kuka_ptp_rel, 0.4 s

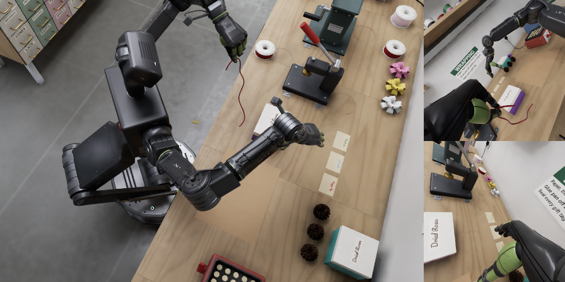R joints -12 128 30 88 117 -67 18, 481 -380 1072, 0 0 -100, 100 0 0, 96, tips 15 -12 123, 21 106 124, 4 106 125, -13 107 122, -28 104 102. L joints 116 24 -58 95 107 -74 9, 373 -46 1162, 19 -25 -95, -25 92 -29, 0, tips 15 -38 126, 17 -51 125, 6 -45 63, -10 -43 56, -22 -42 51. Torso joints 239. Camera -4 -720 2062, 19 40 -90, 93 -35 4

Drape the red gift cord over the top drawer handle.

R: PTP_REL {A1 0.03, A2 -0.01, A3 -0.03, A4 0.15, A5 -0.06, A6 0.07, A7 0.11}
L: PTP_REL {A1 10.93, A2 -3.55, A3 -2.30, A4 -5.34, A5 -4.53, A6 -2.97, A7 18.42}
